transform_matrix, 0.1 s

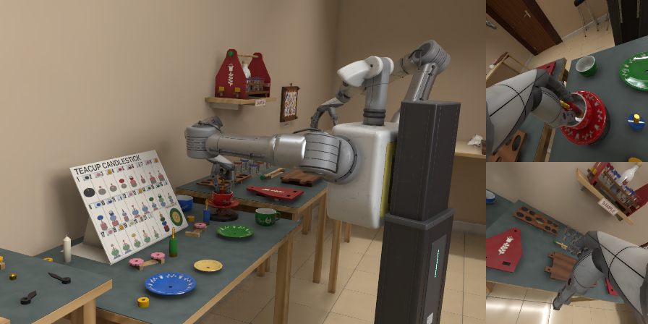R 503 -487 331, 0 0 -100, 100 0 0, 104, tips 9 -10 133, 25 112 135, 7 113 135, -11 113 131. L 652 -11 112, 2 0 -100, 65 76 1, 16, tips 16 -34 134, 26 -66 135, 7 -66 135, -11 -47 60. Base. Camera -585 1363 570, 63 -76 -19, -76 -65 5
right matrix: 0.001 1.000 -0.001 0.503 1.000 -0.001 0.001 -0.487 0.001 -0.001 -1.000 0.331; gripper: 0.104; thumb: 0.009 -0.010 0.133; index: 0.025 0.112 0.135; middle: 0.007 0.113 0.135; ring: -0.011 0.113 0.131
left matrix: -0.758 0.652 0.017 0.652 0.652 0.758 0.000 -0.011 -0.013 0.011 -1.000 0.112; gripper: 0.016; thumb: 0.016 -0.034 0.134; index: 0.026 -0.066 0.135; middle: 0.007 -0.066 0.135; ring: -0.011 -0.047 0.060
base: 0.000 0.000 0.000

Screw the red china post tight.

left matrix: -0.387 0.922 0.000 0.650 0.922 0.387 0.004 -0.013 0.004 0.002 -1.000 0.109; gripper: 0.001; thumb: 0.019 -0.065 0.121; index: 0.023 -0.051 0.129; middle: 0.006 -0.052 0.128
